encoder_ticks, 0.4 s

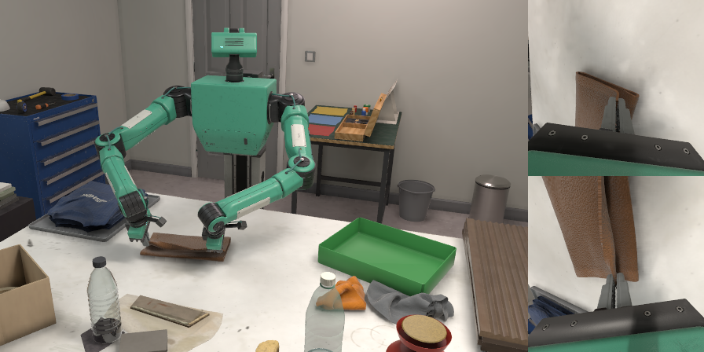R joints 73 22 -89 62 -86 99 -55, 628 -163 851, -45 -4 -89, 89 10 -45, 4. L joints 69 17 -84 60 -82 101 -40, 602 100 848, -55 -7 -83, 83 9 -55, 3. Torso joints 673. Base. Camera 2047 571 1687, -91 -20 -35, -22 98 2
2878,2293,1034,2753,1068,3180,1421,4,2832,2242,1096,2726,1115,3203,1591,3,673,0,0,2048

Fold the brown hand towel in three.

2869,2277,1029,2718,1060,3168,1400,14,2829,2231,1092,2695,1110,3200,1571,13,673,0,0,2048
